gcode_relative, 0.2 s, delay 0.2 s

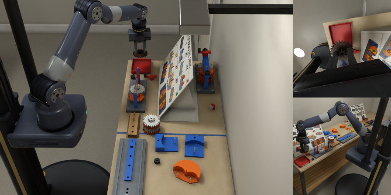R 411 462 939, 0 0 -100, 99 14 0, 30. Base. Camera 527 -1120 2022, -4 75 -67, 100 4 -2

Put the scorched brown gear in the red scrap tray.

G91 G1 X0.7 Y7.0 Z-27.5 A0.0 B0.0 C0.0 S20.4
